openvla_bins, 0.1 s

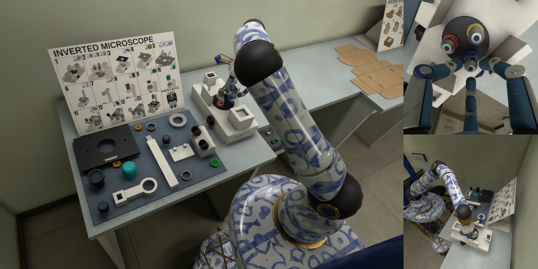R 126 -168 956, -14 61 78, 79 -41 46, 31, tips 0 -23 147, 20 12 147, -20 12 147. Base. Camera 754, 14 -61 -78

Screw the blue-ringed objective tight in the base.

128 127 128 133 105 99 56 128 128 128 128 128 128 128 128 128 128 128 128
